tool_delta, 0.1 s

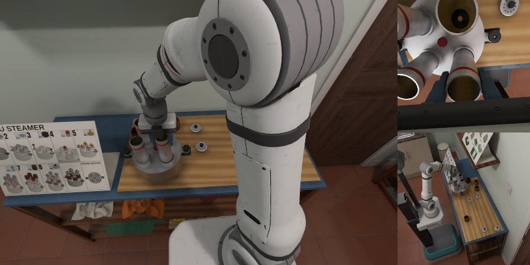R -127 527 399, 0 100 0, 100 0 6, 47. Base. Camera 753, 0 77 64, 100 0 0

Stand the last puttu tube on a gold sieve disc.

R500500511500500500487 B500500500
